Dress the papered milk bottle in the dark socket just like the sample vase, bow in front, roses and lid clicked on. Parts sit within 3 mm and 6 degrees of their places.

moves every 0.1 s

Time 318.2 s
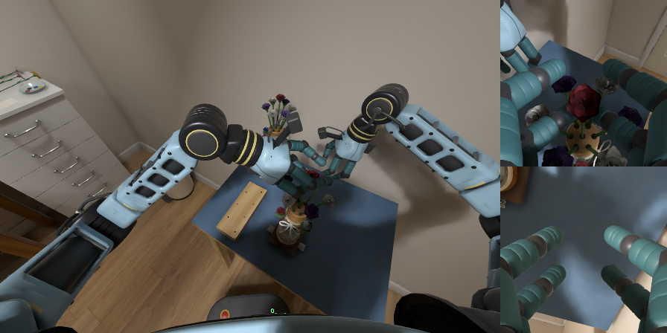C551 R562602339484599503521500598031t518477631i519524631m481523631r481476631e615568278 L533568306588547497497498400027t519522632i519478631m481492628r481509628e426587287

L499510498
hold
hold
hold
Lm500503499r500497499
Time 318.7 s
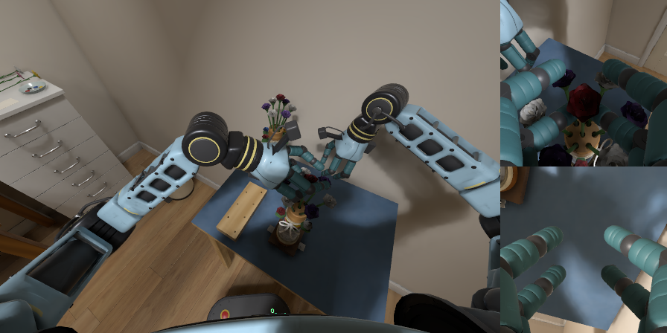C551 R562602339484599503521500598031t518477631i519524631m481523631r481476631e615568278 L533571306588547497497498400027t519522632i519478631m481492628r481509628e426589286

Lm500501500r500499500
Lt500501500i500499500m500499500r500501500
Lt500504500i500496500m500497500r500503500
Lm500496500r500504500
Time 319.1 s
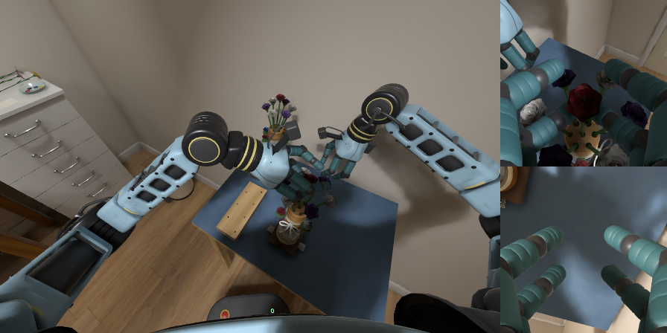C551 R562602339484599503521500598031t518477631i519524631m481523631r481476631e615568278 L533571306588547497497498400031t519524632i519477631m481490628r481511629e426589286

Lt500502500i500498500
Lm500491502r500509502
Lt500499500i500501500m500490502r500510502
Lm500491502r500509502
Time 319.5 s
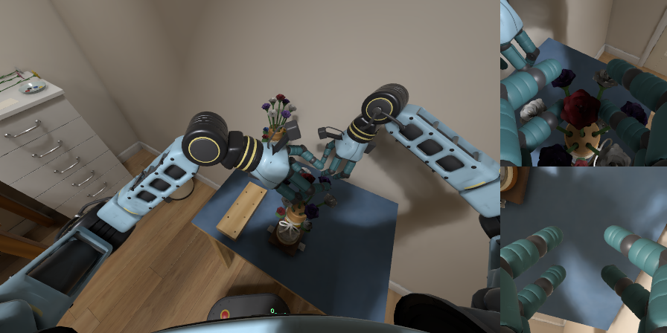C551 R562602339484599503521500598031t518477631i519524631m481523631r481476631e615568278 L533570306588547497497498400033t519525632i519476631m481481630r481519630e426589286

hold
Lm500497501
Lm500498501
Lr500501500
Lr500501500
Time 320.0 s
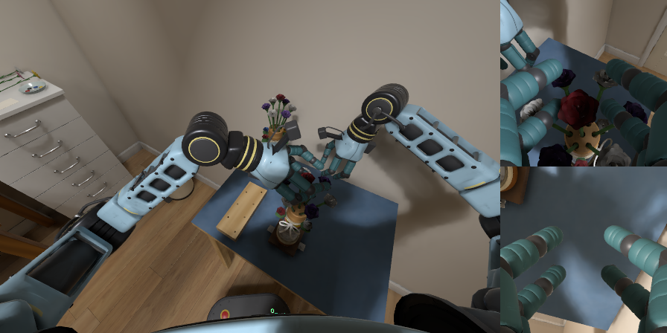C551 R562602339484599503521500598031t518477631i519524631m481523631r481476631e615568278 L533571306588547497497498400032t519524632i519476631m481477631r481523631e426589286

L497499499
L489494499
L480488500
L474480500
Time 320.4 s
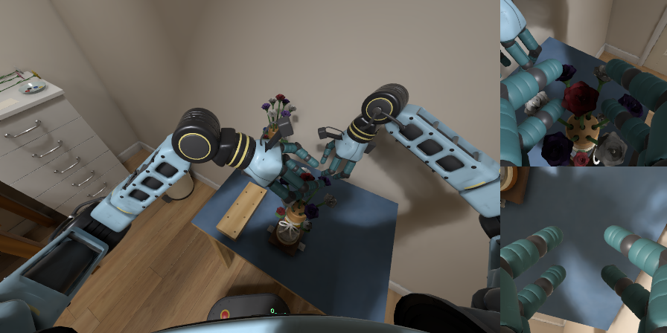C551 R561602339484599503521500598031t518477631i519524631m481523631r481476631e615568278 L529568306588547497497498400032t519524632i519476631m481477631r481523631e424588286

L474476500
L474481501500499502500
L474490502500497504500
L464504506499493508500
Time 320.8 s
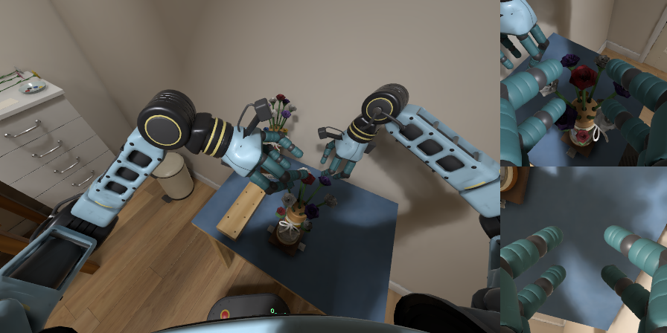C551 R562602339484599503521500598031t518477631i519524631m481523631r481476631e615568278 L520563307587549499500498400032t519524632i519476631m481477631r481523631e419585286

L453515508499490511500
L444522511499487513500
L440524512499486515500
L439525512498486516500
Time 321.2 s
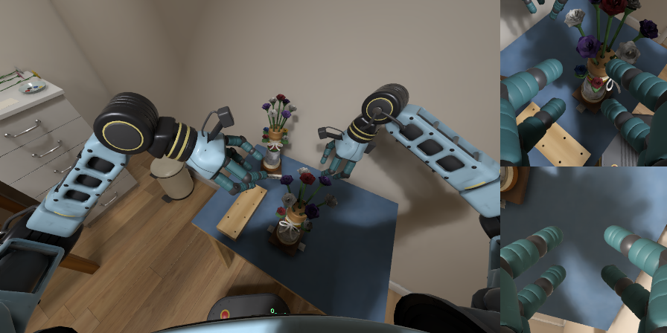C551 R562602339484599504521500598031t518477631i519524631m481523631r481476631e615568278 L501570312577562511516498401032t519524632i519476631m481477631r481523631e406583280

L439526512497486516500
L439526513496486515500
L439526513496486515500
L438526513495486516500
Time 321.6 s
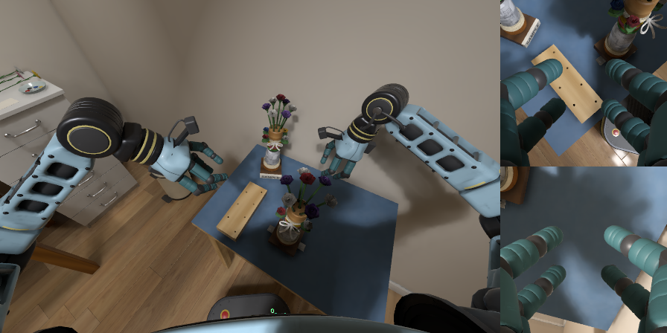C551 R562602339484599503521500598031t518477631i519524631m481523631r481476631e615568278 L479580317562576520532498405032t519524632i519476631m481477631r481523631e393579269

L438527513495486516500
L439526514494485515500
L439527514493485515500
L439526514493485515500
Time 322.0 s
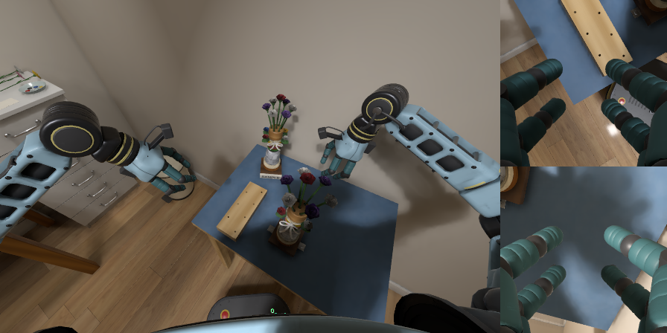C551 R562602339484599504521500598031t518477631i519524631m481523631r481476631e615568278 L457589322544587523549498413032t519524632i519476631m481477631r481523631e385573260

L438526514492486514500
L439526514492486514500
L440526513492486513500
L449522511493488512500
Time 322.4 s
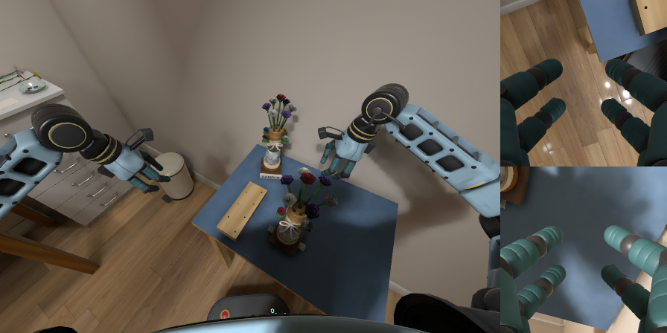C551 R562602339484599504521500598031t518477631i519524631m481523631r481476631e616568278 L436598327526594520563499422032t519524632i519476631m481477631r481523631e381569255

L460518508494490509500
L476511505496494506500
hold
hold
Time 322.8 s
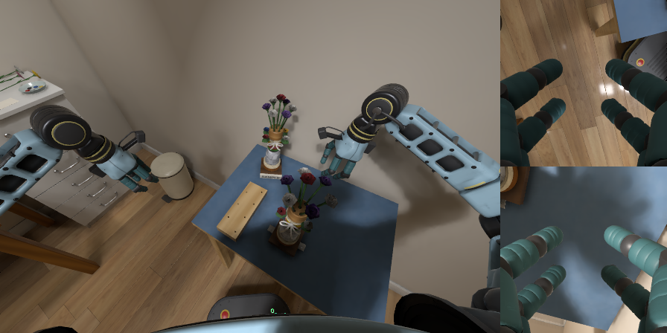C551 R562602339484599504521500598031t518477631i519524631m481523631r481476631e616568278 L427602329519597517568499427032t519524632i519476631m481477631r481523631e381568255

hold
hold
hold
hold
